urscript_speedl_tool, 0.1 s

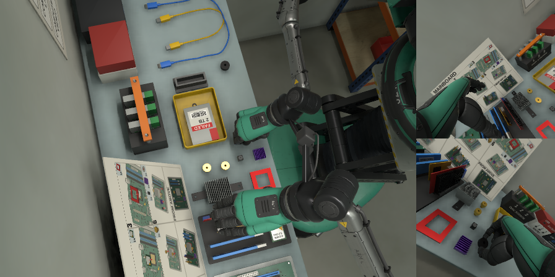R 161 1005 265, 1 100 0, -97 1 -24, 9, tips 15 31 124, 16 66 125, 7 44 72, -10 40 64, -21 39 57. L 121 780 72, 0 100 0, 99 0 14, 96, tips 15 12 123, 21 -106 124, 4 -106 125, -12 -107 122, -28 -104 102. Base. Camera 1026, 6 96 26, 100 -6 0

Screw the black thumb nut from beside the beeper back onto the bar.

speedl(in_tool([-0.010, 0.050, -0.107, 0.00, 0.00, -0.08]), a=5) # right
rq_move(255) # right
set_thumb([0.000, 0.000, 0.000]) # right
set_index([0.000, 0.000, 0.000]) # right
set_middle([0.000, 0.000, -0.011]) # right
set_ring([0.000, -0.001, -0.011]) # right
set_little([0.000, 0.000, 0.000]) # right
speedl(in_tool([0.000, 0.000, 0.000, 0.00, 0.00, 0.00]), a=5) # left
rq_move(0) # left
set_thumb([0.000, 0.000, 0.000]) # left
set_index([0.000, 0.000, 0.000]) # left
set_middle([0.000, 0.000, 0.000]) # left
set_ring([0.000, 0.000, 0.000]) # left
set_little([0.000, 0.000, 0.000]) # left
set_base([0.000, 0.000, 0.00])
